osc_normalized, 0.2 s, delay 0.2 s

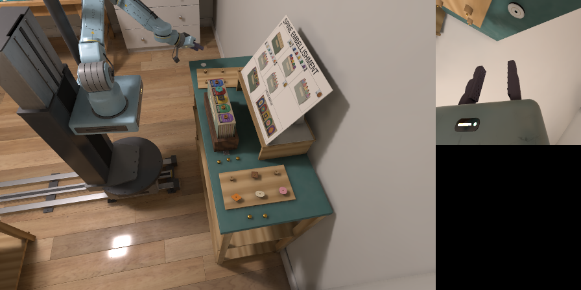R 482 285 893, 81 13 -57, -50 66 -56, 41. Base. Camera 459 -832 1670, 8 55 -83, 99 -9 4

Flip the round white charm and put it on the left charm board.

[-0.009, -0.014, 0.003, -0.180, 0.021, 0.123, -0.15, 0.000, 0.000, 0.000]
